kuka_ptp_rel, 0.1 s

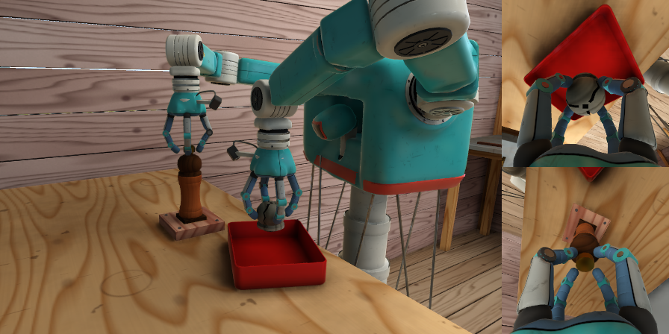R joints 97 22 -70 70 -85 95 -105, 490 0 194, 0 1 -100, 99 -11 0, 36, tips 0 -24 123, 25 0 123, 0 25 123, -24 0 123. L joints 99 64 -100 128 -86 66 -9, 356 211 102, 0 1 -100, 0 -100 -1, 50, tips 0 33 123, 33 0 123, 0 -31 123, -31 0 123. Torso joints 425. Camera 572 834 349, -26 -94 -24, -96 27 1

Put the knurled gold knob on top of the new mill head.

R: PTP_REL {A1 -0.22, A2 -0.02, A3 0.30, A4 -0.04, A5 -0.04, A6 0.21, A7 -12.05}
R: GRIP(35.8)
L: GRIP(35.7)
L: SET_index({index_x 0.0, index_y 0.0, index_z -1.0})
L: SET_ring({ring_x 0.0, ring_y 0.0, ring_z -1.0})
